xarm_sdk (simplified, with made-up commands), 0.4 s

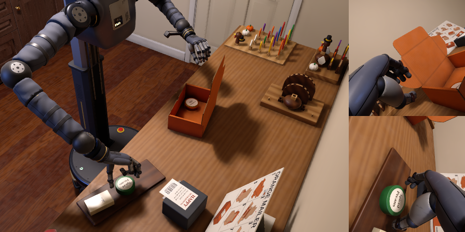R 495 -502 62, 37 -20 -91, 46 89 0, 83, tips 15 -2 125, 24 96 125, 6 96 125, -10 40 66, -22 39 60. L 434 178 172, 59 -39 -71, -59 39 -71, 30, tips 15 -24 124, 21 -69 125, 4 -69 125, -12 -70 122, -27 -72 109. Base. Camera 999 -1115 1118, -34 65 -68, 86 51 6
right.set_servo_cartesian([494.9, -501.8, 62.0, -179.8, 25.0, 152.4])
right.set_gripper_position(736)
right.move_thumb(15.2, -2.3, 124.7)
right.move_index(23.9, 95.9, 125.5)
right.move_middle(6.2, 95.7, 125.4)
right.move_ring(-9.8, 40.4, 66.0)
right.move_little(-21.5, 39.3, 59.6)
left.set_servo_cartesian([433.5, 178.5, 172.4, -135.0, 0.2, -123.4])
left.set_gripper_position(268)
left.move_thumb(15.0, -23.6, 124.0)
left.move_index(21.4, -69.1, 125.4)
left.move_middle(3.9, -68.8, 124.9)
left.move_ring(-12.2, -69.8, 121.6)
left.move_little(-27.2, -72.1, 109.5)
base.move(0.0, 0.0, 0.0)

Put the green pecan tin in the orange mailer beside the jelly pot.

right.set_servo_cartesian([494.4, -501.2, 34.8, -179.8, 25.1, 152.4])
right.set_gripper_position(738)
right.move_thumb(15.3, -2.7, 124.7)
right.move_index(23.8, 96.1, 125.5)
right.move_ring(-9.8, 40.4, 66.2)
right.move_little(-20.9, 39.3, 58.9)
left.set_servo_cartesian([433.7, 178.5, 172.3, -135.0, 0.2, -123.4])
left.set_gripper_position(266)
left.move_thumb(15.0, -23.9, 123.9)
left.move_index(21.5, -69.1, 125.4)
left.move_middle(3.9, -68.8, 124.8)
left.move_little(-27.2, -71.6, 109.5)
